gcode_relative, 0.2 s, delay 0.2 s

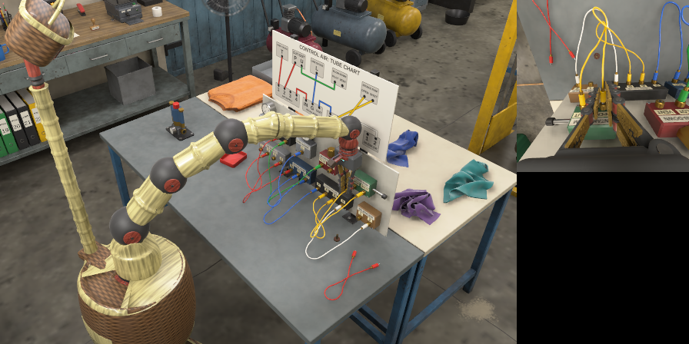R 705 -422 227, 9 -2 -100, 22 98 0, 11. Base. Camera -584 -1046 1394, 61 50 -61, 62 -78 -2

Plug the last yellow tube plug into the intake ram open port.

G91 G1 X3.2 Y-1.0 Z-0.4 A0.0 B0.0 C0.0 S0.4
